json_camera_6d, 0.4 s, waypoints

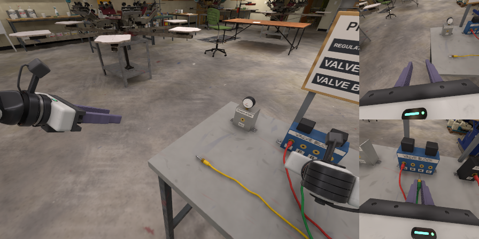R 412 149 513, 55 14 83, 73 41 -55, 13. L -205 -10 485, 46 6 89, 83 34 -45, 45. Base. Camera 491, 0 -80 -60
{"right": {"position": [0.412, 0.149, 0.513], "rotation": [0.413, -0.903, -0.123, 0.729, 0.408, -0.550], "gripper": 0.013}, "left": {"position": [-0.205, -0.010, 0.485], "rotation": [0.323, -0.940, -0.109, 0.827, 0.336, -0.451], "gripper": 0.045}, "base": [0.000, 0.000, 0.000]}

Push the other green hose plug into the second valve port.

{"right": {"position": [0.418, 0.152, 0.519], "rotation": [0.415, -0.901, -0.122, 0.726, 0.409, -0.553], "gripper": 0.000}, "left": {"position": [-0.206, -0.010, 0.485], "rotation": [0.323, -0.940, -0.109, 0.827, 0.336, -0.451], "gripper": 0.045}, "base": [0.000, 0.000, 0.000]}
